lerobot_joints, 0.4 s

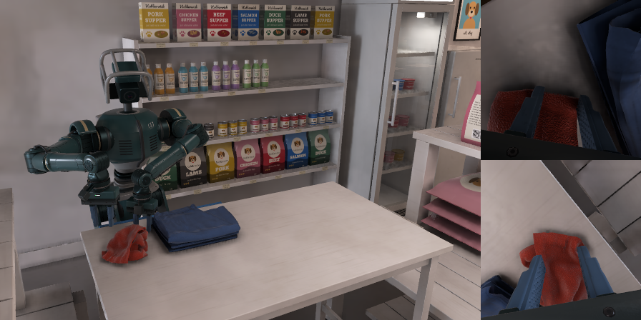R joints 96 46 -86 71 -88 99 -116, 555 -326 1071, 0 1 -100, -61 -79 -1, 39. L joints 98 -10 -114 79 -75 65 37, 398 -127 921, -1 -5 -100, 73 68 -4, 39. Torso joints 429. Base. Camera 1824 -727 1723, -75 57 -33, 60 80 1
{"right_j1.pos": 96.2, "right_j2.pos": 45.8, "right_j3.pos": -86.2, "right_j4.pos": 71.2, "right_j5.pos": -88.3, "right_j6.pos": 98.9, "right_j7.pos": -116.5, "right_grip.pos": 35, "left_j1.pos": 98.3, "left_j2.pos": -9.9, "left_j3.pos": -113.9, "left_j4.pos": 78.5, "left_j5.pos": -75.3, "left_j6.pos": 64.6, "left_j7.pos": 36.7, "left_grip.pos": 35, "t1.pos": 429.4, "forward.pos": 0.0, "left.pos": 0.0, "turn_left.pos": 0.0}

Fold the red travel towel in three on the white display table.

{"right_j1.pos": 96.2, "right_j2.pos": 45.8, "right_j3.pos": -86.2, "right_j4.pos": 71.2, "right_j5.pos": -88.3, "right_j6.pos": 98.9, "right_j7.pos": -116.5, "right_grip.pos": 35, "left_j1.pos": 96.1, "left_j2.pos": -9.6, "left_j3.pos": -112.8, "left_j4.pos": 74.8, "left_j5.pos": -73.0, "left_j6.pos": 65.6, "left_j7.pos": 33.3, "left_grip.pos": 35, "t1.pos": 429.5, "forward.pos": 0.0, "left.pos": 0.0, "turn_left.pos": 0.0}
